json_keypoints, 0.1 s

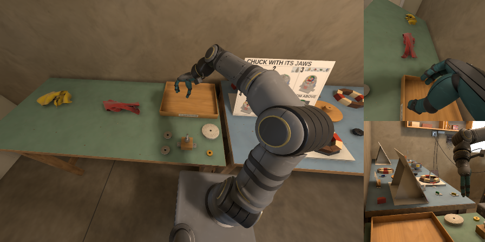R 467 199 1030, -15 11 -98, 55 83 1, 45, tips 13 11 105, 17 68 105, 3 68 105. Base. Camera 13 165 1430, 59 5 -81, 8 -100 0
{"arm": {"points": [485.4, 186.1, 1147.4, 448.9, 172.2, 1029.4, 484.8, 226.3, 1029.8], "thumb": [13.1, 10.7, 104.5], "index": [17.3, 68.2, 105.5], "middle": [3.2, 68.4, 105.4]}, "base": [0.0, 0.0, 0.000]}

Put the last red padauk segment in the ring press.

{"arm": {"points": [492.5, 166.9, 1153.2, 453.8, 157.4, 1035.4, 494.3, 208.6, 1036.1], "thumb": [13.2, 10.4, 104.5], "index": [17.1, 68.6, 105.4]}, "base": [0.2, 0.0, 0.000]}
